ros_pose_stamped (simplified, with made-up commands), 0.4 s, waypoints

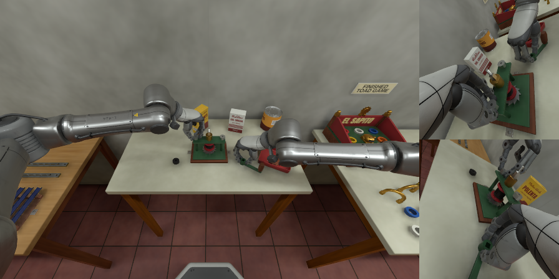R 550 -143 786, 0 0 -100, 56 83 0, 16, tips 16 34 134, 26 66 135, 6 66 135, -11 47 60. L 613 60 868, 1 0 -100, -60 80 0, 11, tips 16 -36 134, 26 -66 137, 6 -60 133, -11 -46 61. Base. Head 0 46. Camera 137 1 1342, 69 0 -72, 0 -100 0
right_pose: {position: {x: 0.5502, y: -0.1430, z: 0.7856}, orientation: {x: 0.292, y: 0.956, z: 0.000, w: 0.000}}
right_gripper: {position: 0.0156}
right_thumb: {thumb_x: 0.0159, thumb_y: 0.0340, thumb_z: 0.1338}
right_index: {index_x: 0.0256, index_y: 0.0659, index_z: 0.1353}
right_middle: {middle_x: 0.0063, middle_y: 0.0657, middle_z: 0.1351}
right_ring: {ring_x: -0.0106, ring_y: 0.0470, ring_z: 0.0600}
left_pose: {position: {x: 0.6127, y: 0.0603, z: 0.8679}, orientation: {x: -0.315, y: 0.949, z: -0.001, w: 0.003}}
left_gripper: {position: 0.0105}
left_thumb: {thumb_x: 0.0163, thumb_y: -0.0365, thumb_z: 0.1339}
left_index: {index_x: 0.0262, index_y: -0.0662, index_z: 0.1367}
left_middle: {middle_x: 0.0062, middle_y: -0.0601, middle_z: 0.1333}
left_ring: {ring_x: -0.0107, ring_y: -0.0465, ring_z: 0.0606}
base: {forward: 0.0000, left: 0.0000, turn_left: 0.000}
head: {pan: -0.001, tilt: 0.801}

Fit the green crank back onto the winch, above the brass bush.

right_pose: {position: {x: 0.5503, y: -0.1434, z: 0.7955}, orientation: {x: 0.292, y: 0.956, z: 0.000, w: 0.001}}
right_gripper: {position: 0.0007}
right_thumb: {thumb_x: 0.0159, thumb_y: 0.0560, thumb_z: 0.1258}
right_index: {index_x: 0.0235, index_y: 0.0536, index_z: 0.1315}
right_middle: {middle_x: 0.0060, middle_y: 0.0555, middle_z: 0.1310}
left_pose: {position: {x: 0.6109, y: 0.0574, z: 0.8689}, orientation: {x: -0.311, y: 0.950, z: 0.000, w: 0.001}}
left_gripper: {position: 0.0122}
left_thumb: {thumb_x: 0.0163, thumb_y: -0.0355, thumb_z: 0.1338}
left_index: {index_x: 0.0259, index_y: -0.0667, index_z: 0.1367}
left_middle: {middle_x: 0.0062, middle_y: -0.0606, middle_z: 0.1338}
left_ring: {ring_x: -0.0107, ring_y: -0.0466, ring_z: 0.0606}
base: {forward: -0.0001, left: -0.0001, turn_left: 0.000}
